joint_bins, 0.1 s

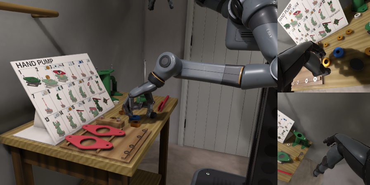R joints 98 64 -56 129 84 -98 86, 473 -39 483, 0 0 -100, 100 0 0, 96, tips 17 -13 122, 29 106 123, 6 107 125, -18 107 121. L joints -31 35 -1 127 11 -60 37, 397 399 42, 0 0 -100, -95 -33 0, 50, tips 17 -14 124, 27 -80 125, 6 -80 125, -13 -40 67. Torso joints 651. Base. Camera 98 1086 326, 39 -88 -26, -91 -41 1

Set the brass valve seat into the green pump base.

128 128 128 128 128 128 128 255 128 128 128 128 128 128 128 128 128 128 128 128 130 129 129 126 130 128 127 134 128 128 128 128 128 128 128 128 128 128 128 128 128 128 128 128
